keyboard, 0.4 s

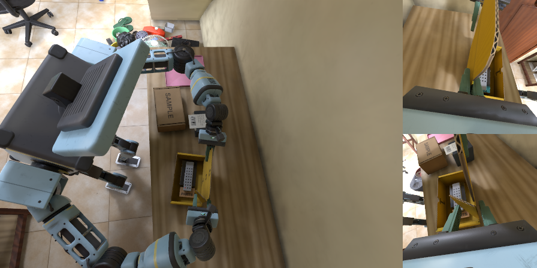R 110 874 67, 8 68 73, 100 -1 -10, 41. L 138 861 231, -6 67 -74, -100 0 9, 3. Base. Camera 1022, 11 92 37, 99 -12 0

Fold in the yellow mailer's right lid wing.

R> d4 f1 w13 x40 L> r4 z40
